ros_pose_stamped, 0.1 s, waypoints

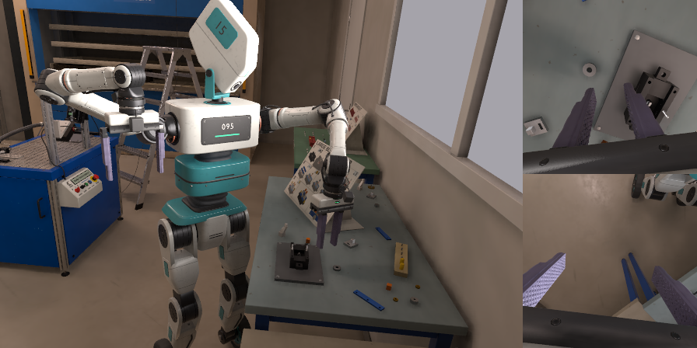R 284 -370 325, 0 0 -100, 0 100 0, 128. L 557 137 93, 0 -1 -100, -17 -98 1, 42. Base. Camera 1260 -650 678, -76 56 -33, 57 82 6
right_pose: {position: {x: 0.2840, y: -0.3701, z: 0.3245}, orientation: {x: 0.000, y: 1.000, z: 0.000, w: 0.001}}
right_gripper: {position: 0.1280}
left_pose: {position: {x: 0.5570, y: 0.1370, z: 0.0930}, orientation: {x: 0.996, y: -0.088, z: -0.001, w: 0.003}}
left_gripper: {position: 0.0419}
base: {forward: 0.0000, left: 0.0000, turn_left: 0.000}

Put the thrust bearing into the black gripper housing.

right_pose: {position: {x: 0.2836, y: -0.3700, z: 0.3248}, orientation: {x: 0.000, y: 1.000, z: 0.000, w: 0.000}}
left_pose: {position: {x: 0.5865, y: 0.1652, z: 0.0410}, orientation: {x: 0.999, y: 0.042, z: 0.003, w: 0.001}}
base: {forward: 0.0005, left: 0.0000, turn_left: 0.000}
